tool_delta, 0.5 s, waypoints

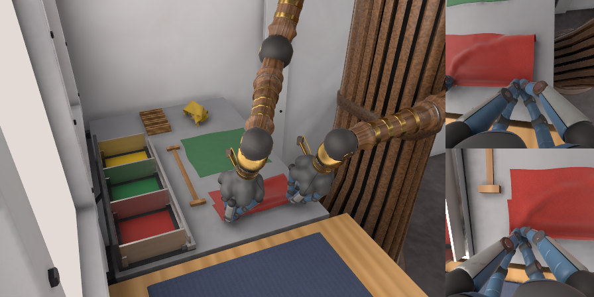R 12 769 842, -22 96 18, 88 27 -39, 0, tips 0 -7 182, 12 1 183, -1 7 183, -15 3 180. L 206 765 914, -29 89 36, 45 -21 87, 0, tips 0 10 181, 9 -1 183, -2 -9 181, -14 -2 181. Base. Camera 794, -1 54 84, 100 2 0

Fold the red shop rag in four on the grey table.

R496503501500500500500t500518490i475499486m501478487r519497489 L497498500500499499500t500490495i483501492m502513494r512502494
